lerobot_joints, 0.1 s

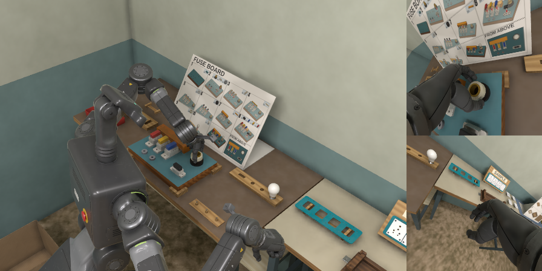R joints 122 103 -97 129 81 -75 27, 361 -417 171, 0 0 -100, 100 0 0, 28, tips 15 25 125, 24 68 125, 7 68 125, -10 41 66, -21 39 59. L joints 114 36 -114 122 67 -96 133, 448 183 81, 1 -1 -100, -68 -74 0, 56, tips 15 -11 124, 24 -82 125, 6 -82 125, -10 -40 66, -21 -39 59. Torso joints 221. Base. Camera -204 -1044 1272, 38 69 -62, 88 -48 1
{"right_j1.pos": 122.4, "right_j2.pos": 103.1, "right_j3.pos": -96.6, "right_j4.pos": 129.4, "right_j5.pos": 80.8, "right_j6.pos": -75.1, "right_j7.pos": 27.4, "right_grip.pos": 29, "right_thumb_x.pos": 15.0, "right_thumb_y.pos": 25.3, "right_thumb_z.pos": 124.8, "right_index_x.pos": 23.9, "right_index_y.pos": 68.0, "right_index_z.pos": 125.2, "right_middle_x.pos": 6.7, "right_middle_y.pos": 68.0, "right_middle_z.pos": 125.3, "right_ring_x.pos": -9.8, "right_ring_y.pos": 40.5, "right_ring_z.pos": 66.0, "right_little_x.pos": -21.4, "right_little_y.pos": 38.7, "right_little_z.pos": 59.5, "left_j1.pos": 113.5, "left_j2.pos": 36.2, "left_j3.pos": -113.6, "left_j4.pos": 122.5, "left_j5.pos": 66.8, "left_j6.pos": -96.1, "left_j7.pos": 133.3, "left_grip.pos": 59, "left_thumb_x.pos": 15.4, "left_thumb_y.pos": -11.1, "left_thumb_z.pos": 124.1, "left_index_x.pos": 23.7, "left_index_y.pos": -82.4, "left_index_z.pos": 125.5, "left_middle_x.pos": 6.2, "left_middle_y.pos": -82.4, "left_middle_z.pos": 125.4, "left_ring_x.pos": -9.8, "left_ring_y.pos": -40.1, "left_ring_z.pos": 66.0, "left_little_x.pos": -20.9, "left_little_y.pos": -39.2, "left_little_z.pos": 59.3, "t1.pos": 221.3, "forward.pos": 0.0, "left.pos": 0.0, "turn_left.pos": 0.0}

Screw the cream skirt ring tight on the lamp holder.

{"right_j1.pos": 122.5, "right_j2.pos": 103.1, "right_j3.pos": -96.6, "right_j4.pos": 129.4, "right_j5.pos": 80.9, "right_j6.pos": -75.2, "right_j7.pos": 27.5, "right_grip.pos": 29, "right_thumb_x.pos": 15.2, "right_thumb_y.pos": 25.4, "right_thumb_z.pos": 124.8, "right_index_x.pos": 23.7, "right_index_y.pos": 68.4, "right_index_z.pos": 125.8, "right_middle_x.pos": 6.7, "right_middle_y.pos": 68.2, "right_middle_z.pos": 125.3, "right_ring_x.pos": -9.8, "right_ring_y.pos": 40.6, "right_ring_z.pos": 66.1, "right_little_x.pos": -21.2, "right_little_y.pos": 38.6, "right_little_z.pos": 59.5, "left_j1.pos": 111.9, "left_j2.pos": 33.2, "left_j3.pos": -111.9, "left_j4.pos": 118.5, "left_j5.pos": 72.3, "left_j6.pos": -101.3, "left_j7.pos": 141.7, "left_grip.pos": 49, "left_thumb_x.pos": 15.4, "left_thumb_y.pos": -16.1, "left_thumb_z.pos": 124.1, "left_index_x.pos": 23.7, "left_index_y.pos": -77.4, "left_index_z.pos": 125.5, "left_middle_x.pos": 6.2, "left_middle_y.pos": -77.4, "left_middle_z.pos": 125.4, "left_ring_x.pos": -9.9, "left_ring_y.pos": -39.8, "left_ring_z.pos": 66.2, "left_little_x.pos": -21.4, "left_little_y.pos": -39.2, "left_little_z.pos": 58.8, "t1.pos": 221.3, "forward.pos": 0.0, "left.pos": 0.2, "turn_left.pos": 0.0}
